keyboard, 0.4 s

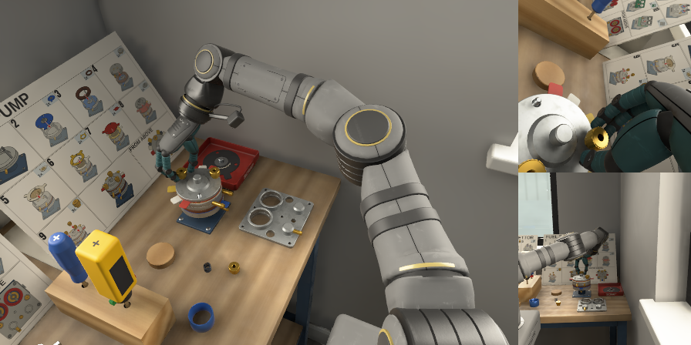R -166 533 564, 1 100 1, -86 1 -51, 21, tips 13 22 104, 20 56 106, 6 56 105. Base. Camera 638, -2 69 72, 100 3 0

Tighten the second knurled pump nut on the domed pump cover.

> a1 r1 s1 q5 middle 0 1 0
